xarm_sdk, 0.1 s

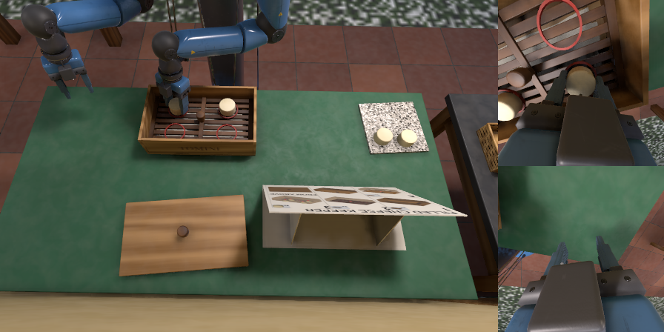R 384 -301 133, 17 -5 -98, 69 -71 15, 56. L 312 -18 66, 17 -4 -98, -26 -97 0, 52. Base. Camera 779 359 847, -38 -10 -92, -27 96 1
right.set_servo_cartesian([384.4, -300.7, 133.3, 171.2, -4.8, 44.8])
right.set_gripper_position(506)
left.set_servo_cartesian([311.5, -18.4, 65.8, -179.9, -10.0, -15.1])
left.set_gripper_position(468)
base.move(0.0, 0.0, 0.0)

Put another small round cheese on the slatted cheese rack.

right.set_servo_cartesian([384.5, -300.8, 133.3, 171.2, -4.8, 44.8])
left.set_servo_cartesian([311.3, -18.4, 65.0, -179.9, -10.1, -15.1])
left.set_gripper_position(613)
base.move(-0.1, 0.1, 0.0)
